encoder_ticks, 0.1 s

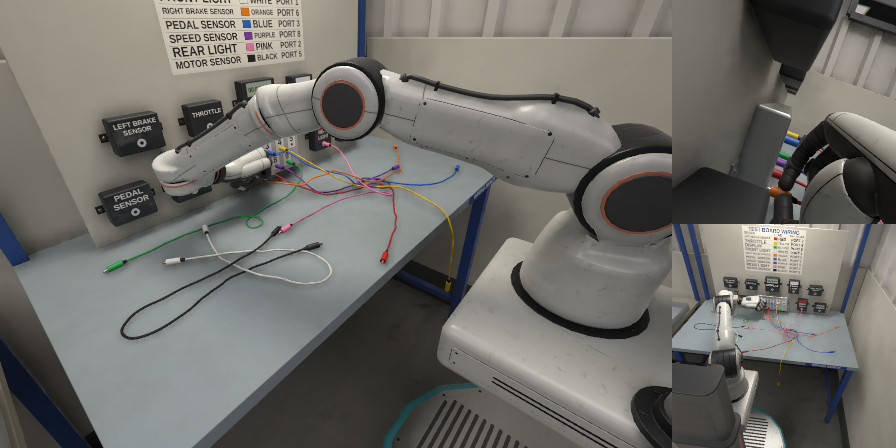R joints -19 71 48 -105 105 104, 841 -10 48, 31 -53 -79, -7 -84 54, 0, tips 24 53 154, 27 79 157, 9 64 89, -14 62 79, -31 60 72. Torso joints 488. Base. Camera 85 503 422, 57 -64 -52, -76 -65 -2
1834,2853,2589,858,3242,3233,0,24,53,154,27,79,157,9,64,89,-14,62,79,-31,60,72,488,0,0,2048

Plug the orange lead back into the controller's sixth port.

1834,2871,2557,853,3248,3220,0,29,71,144,29,61,145,9,64,89,-14,62,78,-30,59,72,488,0,0,2048
